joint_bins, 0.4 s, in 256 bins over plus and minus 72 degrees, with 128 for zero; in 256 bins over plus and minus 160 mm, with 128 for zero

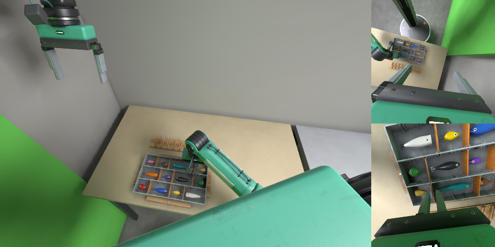R joints 5 15 -25 105 17 -103 56, 451 -181 892, 0 1 -100, 47 88 1, 15. L joints 132 15 -131 83 140 -89 22, 583 115 1380, -24 14 -96, 41 91 3, 110. Torso joints 862. Base. Head -19 50. Camera 128 -25 1648, 60 -21 -77, -32 -95 0

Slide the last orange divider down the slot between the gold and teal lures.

135 123 119 143 129 108 142 35 128 128 128 128 128 128 128 255 128 128 128 128 128 128
